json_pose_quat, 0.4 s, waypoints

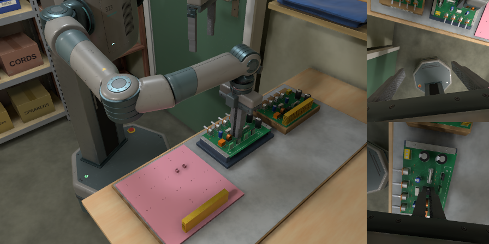R 678 -177 63, 0 0 -100, 92 -38 0, 9. L 472 -2 265, 0 0 -100, 0 -100 0, 128. Base. Camera 910 -940 753, -37 67 -64, 88 47 -2
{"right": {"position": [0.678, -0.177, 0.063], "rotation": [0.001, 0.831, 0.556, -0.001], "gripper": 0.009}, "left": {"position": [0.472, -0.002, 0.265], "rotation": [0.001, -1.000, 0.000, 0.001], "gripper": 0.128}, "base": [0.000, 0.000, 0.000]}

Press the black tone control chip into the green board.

{"right": {"position": [0.678, -0.177, 0.062], "rotation": [0.000, 0.829, 0.560, 0.000], "gripper": 0.024}}
